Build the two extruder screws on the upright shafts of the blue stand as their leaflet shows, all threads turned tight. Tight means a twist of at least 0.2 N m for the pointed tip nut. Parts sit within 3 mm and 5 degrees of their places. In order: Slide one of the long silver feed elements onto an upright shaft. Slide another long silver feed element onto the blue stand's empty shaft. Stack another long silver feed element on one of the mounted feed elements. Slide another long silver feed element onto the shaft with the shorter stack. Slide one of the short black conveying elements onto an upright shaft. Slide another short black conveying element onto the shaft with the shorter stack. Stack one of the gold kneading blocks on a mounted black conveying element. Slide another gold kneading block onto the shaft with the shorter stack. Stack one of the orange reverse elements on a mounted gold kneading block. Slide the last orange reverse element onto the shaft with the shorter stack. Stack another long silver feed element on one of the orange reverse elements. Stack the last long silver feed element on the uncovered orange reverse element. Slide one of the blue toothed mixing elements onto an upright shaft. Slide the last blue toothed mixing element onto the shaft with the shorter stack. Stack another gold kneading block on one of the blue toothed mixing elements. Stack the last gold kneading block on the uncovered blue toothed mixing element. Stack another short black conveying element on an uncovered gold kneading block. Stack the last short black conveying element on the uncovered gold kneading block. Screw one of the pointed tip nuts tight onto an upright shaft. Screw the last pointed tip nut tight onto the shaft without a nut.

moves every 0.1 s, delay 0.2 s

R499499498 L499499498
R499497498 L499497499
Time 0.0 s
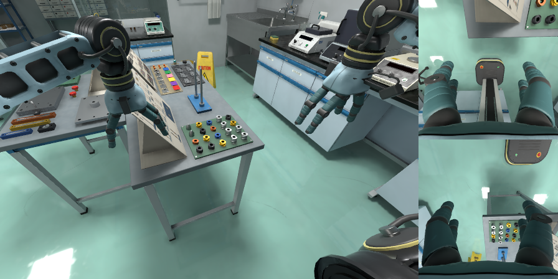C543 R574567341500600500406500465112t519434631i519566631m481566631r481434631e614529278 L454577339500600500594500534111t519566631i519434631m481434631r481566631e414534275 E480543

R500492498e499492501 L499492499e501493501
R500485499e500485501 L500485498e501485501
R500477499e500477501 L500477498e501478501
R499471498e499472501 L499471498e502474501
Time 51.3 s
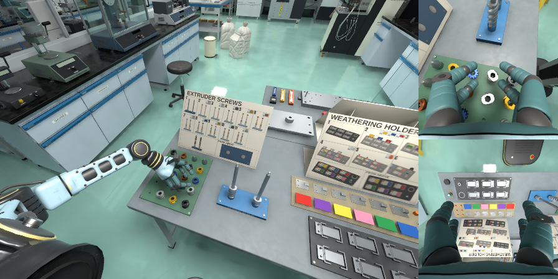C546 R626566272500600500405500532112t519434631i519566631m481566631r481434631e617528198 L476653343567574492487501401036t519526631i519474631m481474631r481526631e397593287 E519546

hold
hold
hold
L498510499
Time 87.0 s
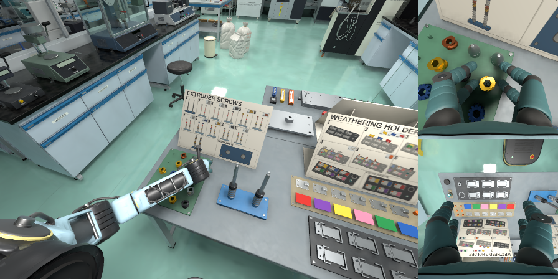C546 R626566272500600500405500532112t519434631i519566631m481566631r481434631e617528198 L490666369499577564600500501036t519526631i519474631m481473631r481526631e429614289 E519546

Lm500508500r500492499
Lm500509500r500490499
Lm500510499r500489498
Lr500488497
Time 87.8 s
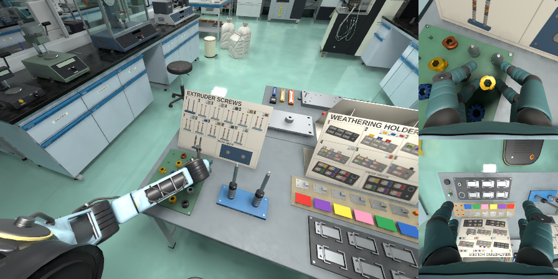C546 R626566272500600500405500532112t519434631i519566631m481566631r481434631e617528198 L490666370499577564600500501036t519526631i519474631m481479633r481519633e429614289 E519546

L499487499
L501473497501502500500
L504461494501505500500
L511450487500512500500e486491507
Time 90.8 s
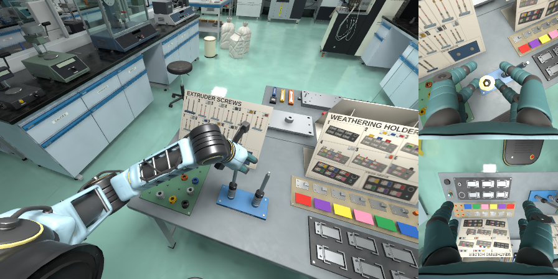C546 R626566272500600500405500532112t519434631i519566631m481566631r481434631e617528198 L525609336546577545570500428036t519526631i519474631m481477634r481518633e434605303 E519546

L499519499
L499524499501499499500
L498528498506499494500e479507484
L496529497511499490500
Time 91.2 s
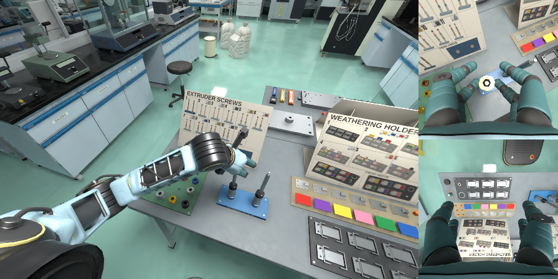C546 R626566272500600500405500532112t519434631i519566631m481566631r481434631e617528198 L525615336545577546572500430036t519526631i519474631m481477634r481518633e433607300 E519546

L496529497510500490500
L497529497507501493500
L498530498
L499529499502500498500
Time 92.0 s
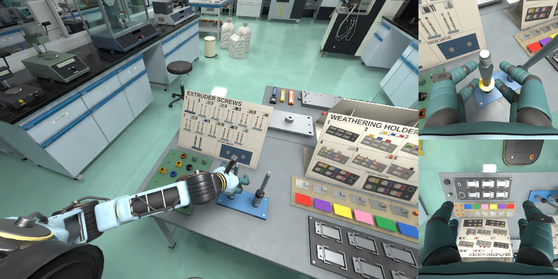C546 R626566272500600500405500532112t519434631i519566631m481566631r481434631e617528198 L525636336553564555572500431036t519526631i519474631m481477634r481518632e422612288 E519546

hold
hold
hold
Lm500506499r500499499
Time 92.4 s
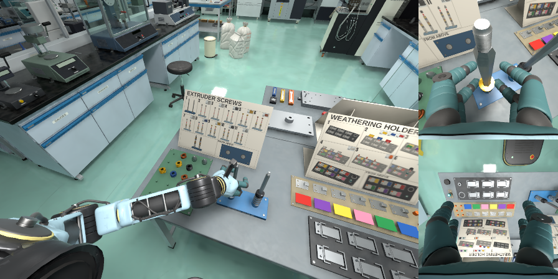C546 R626566272500600500405500532112t519434631i519566631m481566631r481434631e617528198 L525639336553564555572500430036t519526631i519474631m481477634r481518632e422612287 E519546

Lm500501500r500499500
Lt500502500i500498500m500498500r500502500
Lt500505500i500495500m500495500r500503500
Lt500507500i500493500m500488498r500513499
Lt500502500i500497500m500491498r500513499
Lm500496498r500509499
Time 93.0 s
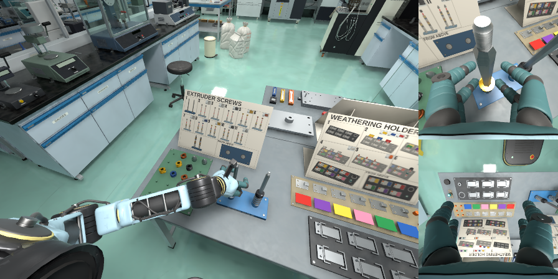C546 R626566272500600500405500532112t519434631i519566631m481566631r481434631e617528198 L525640336553564555572500431042t519530631i519471631m481474634r481521633e422612287 E519546

Li500501500m500501498r500503499
Lr500500499
L499499499
Lm500501500r500499500
L498499500
hold
L497498501
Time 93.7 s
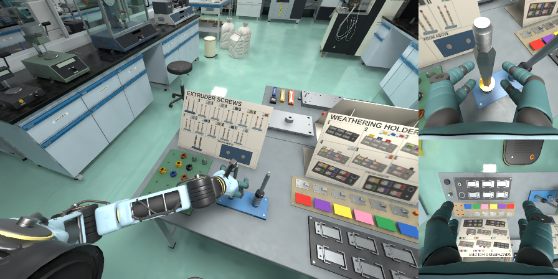C546 R626566272500600500405500532112t519434631i519566631m481566631r481434631e617528198 L525640336553564555572500431045t519531631i519469631m481469631r481531631e422613287 E519546

hold
hold
hold
L490498489t500496500i500504500m500504500r500496500e489496498
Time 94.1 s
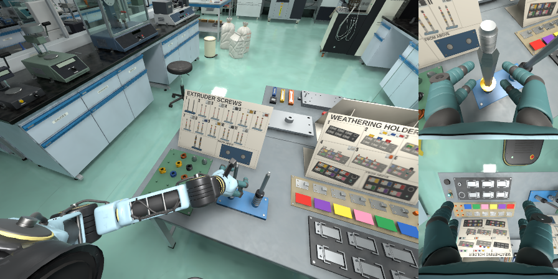C546 R626566272500600500405500532112t519434631i519566631m481566631r481434631e617528198 L524639336553564555572500431045t519531631i519469631m481469631r481531631e421612287 E519546

L478498480t500493498i500510498m500510498r500490498
L459500483t500497500i500504500m500503500r500497500
L444504494499499500500t500492498i500511497m500512497r500488497
L438508512498497501500t500501501i500498501m500498501r500502501e449463495
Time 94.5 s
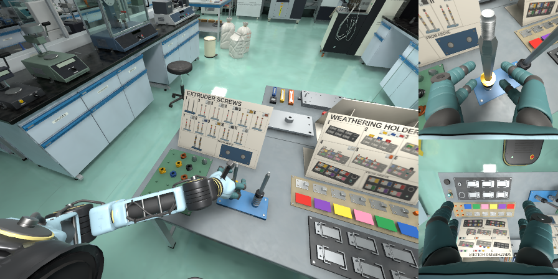C546 R626566272500600500405500532112t519434631i519566631m481566631r481434631e617528198 L521639333553564555572500431038t519527631i519473631m481473631r481527631e417611286 E519546

L438511526497494502500e458460501
L440513535496492503500e466461504
L441513537496492503500r500503500e473462503
L441513537496492503500m500499500e478464503
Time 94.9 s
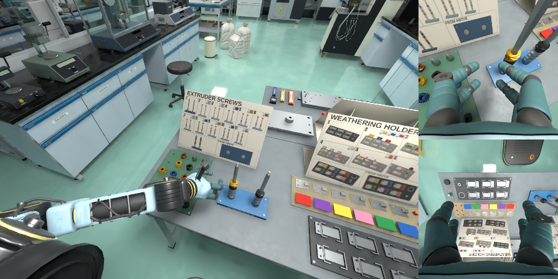C546 R626566272500600500405500532112t519434631i519566631m481566631r481434631e618528198 L501641336551566556574500433033t519525631i519476631m481476631r481524631e400599283 E519546

L441513536496492503500
L441514537496491503500
L441514537496491504500
L441516537496491504500
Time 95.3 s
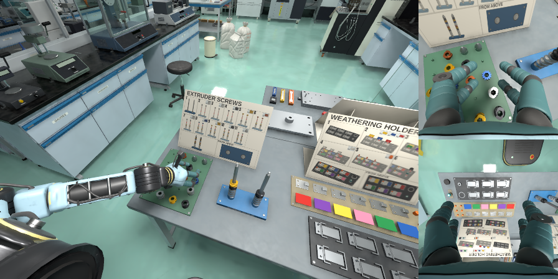C546 R626566272500600500405500532112t519434631i519566631m481566631r481434631e617528198 L479647349543570557581499441036t519526631i519474631m481474631r481527631e391586284 E519546

L444516535497492503500
L453515529497493502500
L464513521498495502500
L478509513
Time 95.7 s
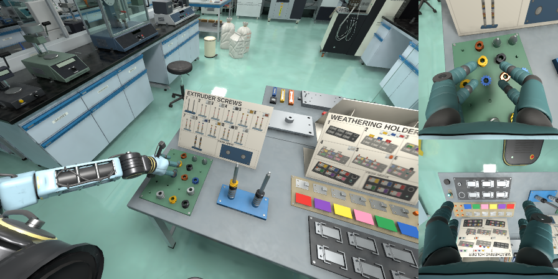C546 R626566272500600500405500532112t519434631i519566631m481566631r481434631e617528198 L458653363534575557586499450036t519526631i519474631m481474631r481527631e388579285 E519546

L489506506
L496502502500499501500
hold
hold
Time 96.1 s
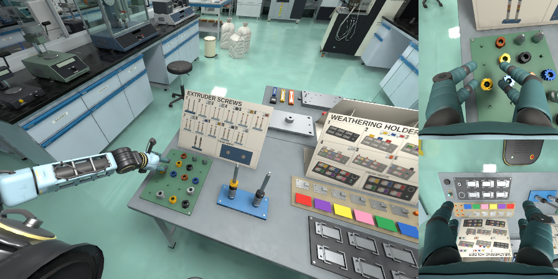C546 R626566272500600500405500532112t519434631i519566631m481566631r481434631e618528198 L448657369530577557588499453036t519526631i519474631m481474631r481527631e388578286 E519546

hold
L499510498
L499520498
L499524498
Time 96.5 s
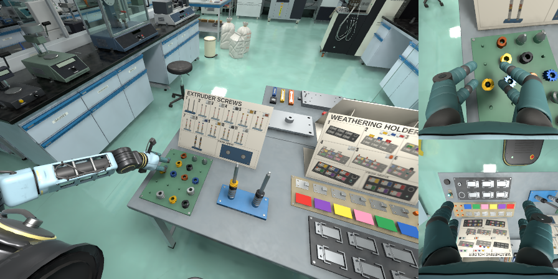C546 R626566272500600500405500532112t519434631i519566631m481566631r481434631e618528198 L448657370529577557589500454036t519526631i519474631m481474631r481527631e388579286 E519546

L500520499
L500514499
L499507499
L499503499
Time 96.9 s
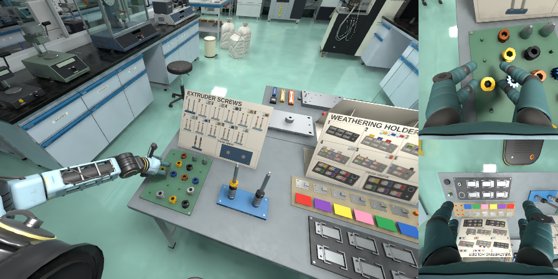C546 R626566272500600500405500532112t519434631i519566631m481566631r481434631e618528198 L447664369530577557589500454036t519526631i519474631m481474631r481527631e391584285 E519546

hold
hold
hold
Lm500508500r500492500
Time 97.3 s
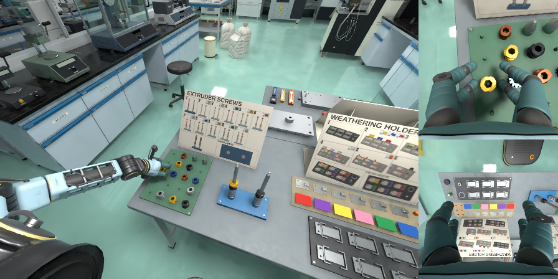C546 R626566272500600500405500532112t519434631i519566631m481566631r481434631e618528198 L447666369529577557589500454036t519526631i519474631m481474631r481527631e391585285 E519546

Lr500492501
Lm500509500r500492501
Lm500507500r500492500
Lm500509499r500490499
Lm500511498r500490498
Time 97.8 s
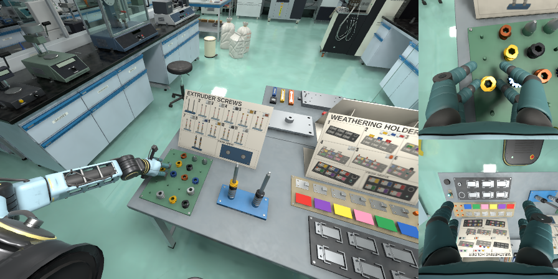C546 R626566272500600500405500532112t519434631i519566631m481566631r481434631e618528198 L447666369529577557589500454036t519526631i519474631m481479632r481521632e391585285 E519546

Lm500513497
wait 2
L500494500
L501486499
L505473498500501500500e492481502
L511462494500502500500e491476503
L524455489500505500500e492477503
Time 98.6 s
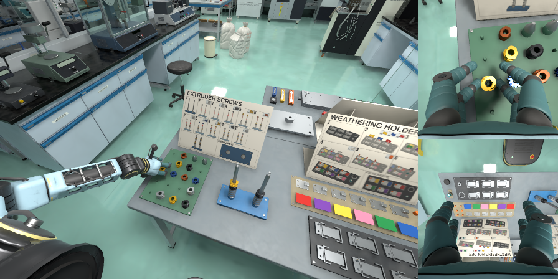C546 R626566272500600500405500532112t519434631i519566631m481566631r481434631e618528198 L447664369529577557589500454036t519526631i519474631m481480633r481521633e391584285 E519546

L537454484500507500500e496484504
L547456481500509499500
L552458479500509499500
L554460478500509499500
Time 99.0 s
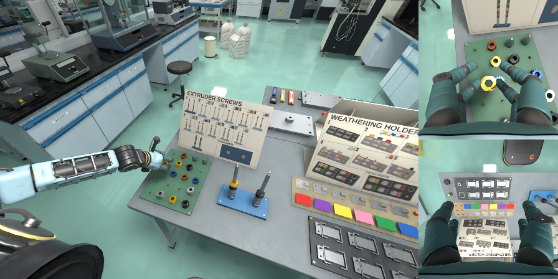C546 R626566272500600500405500532112t519434631i519566631m481566631r481434631e618528198 L455650366532577556587500450036t519526631i519474631m481481633r481521633e388576287 E519546

L554460477500509500500
L553460477500510500500
L553460478500510500500
L553460478500509499500
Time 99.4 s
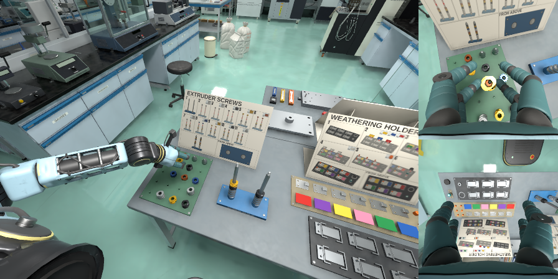C546 R626566272500600500405500532112t519434631i519566631m481566631r481434631e617528198 L474635358538577552581500441036t519526631i519474631m481481633r481521633e390578289 E519546

L553460478500509499500
L553460478500509499500e538518528
L553461478500509500500e544514531
L554462477500509500500
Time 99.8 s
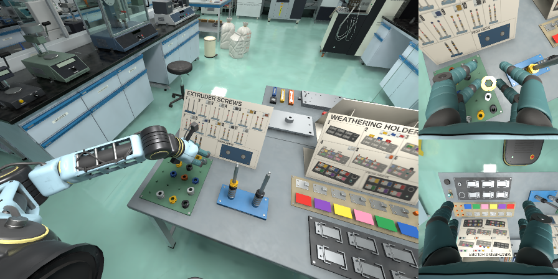C546 R626566272500600500405500532112t519434631i519566631m481566631r481434631e617528198 L494620351544577547573500432036t519526631i519474631m481481633r481521633e399587296 E519546

L555465476500510499500
L557472475500510499500
L559481474500509499500
L561492473500509500500e560504515
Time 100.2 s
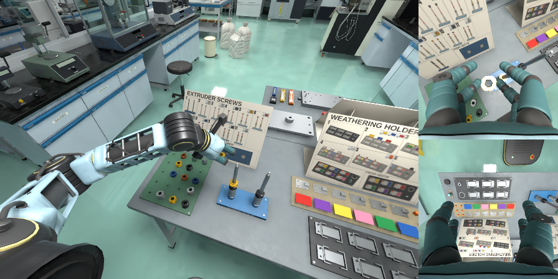C546 R626566272500600500405500532112t519434631i519566631m481566631r481434631e617528197 L514607342549577542565500424036t519526631i519474631m481481633r481521633e417592307 E519546

L560501473500509499500e554501510
L551506477500508499500e545502504
L539506482500506499500e534502500
L524505488
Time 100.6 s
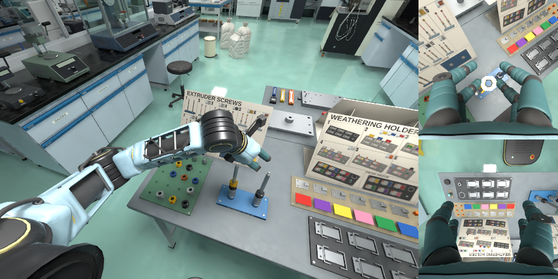C546 R626566272500600500405500532112t519434631i519566631m481566631r481434631e617528197 L537603333553577536556500417036t519526631i519474631m481481633r481521633e438593314 E519546

L512503493
L504501497
L500500499
hold
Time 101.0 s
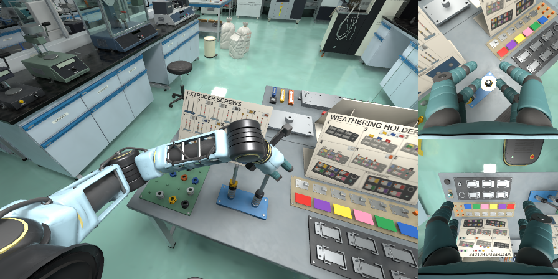C546 R626566272500600500405500532112t519434631i519566631m481566631r481434631e617528197 L548605328555577533551500414036t519526631i519474631m481481633r481521633e448594314 E519546

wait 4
L498499500
hold
hold
L498499499
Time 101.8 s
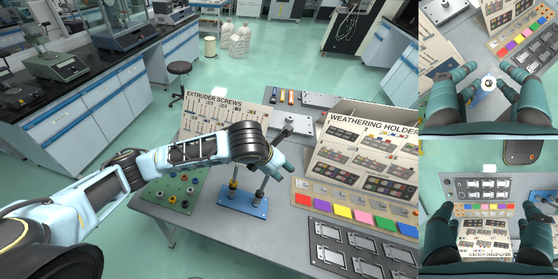C546 R626566272500600500405500532112t519434631i519566631m481566631r481434631e617528197 L549605328555577533551500414036t519526631i519474631m481481633r481521633e448594313 E519546

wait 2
L499503500
L499506501
L499510501
L498511500
L498513499
